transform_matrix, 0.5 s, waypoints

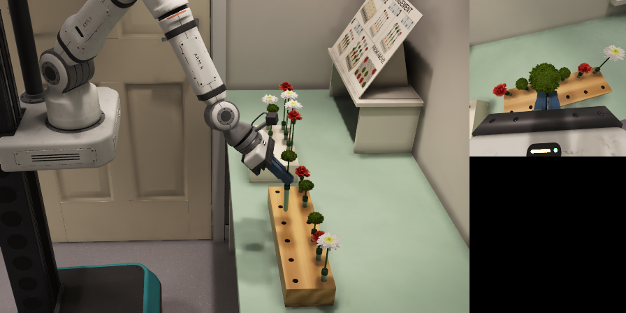R 604 -349 995, 70 -18 -69, -25 -97 1, 3. Base. Camera 346 -1439 1750, 10 84 -53, 99 -11 2
matrix: 0.673 -0.246 0.698 0.604 -0.165 -0.969 -0.183 -0.349 0.721 0.008 -0.692 0.995; gripper: 0.003
base: 0.000 0.000 0.000

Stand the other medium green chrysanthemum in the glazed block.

matrix: 0.681 -0.139 0.719 0.617 -0.094 -0.990 -0.102 -0.153 0.726 0.001 -0.687 0.993; gripper: 0.000
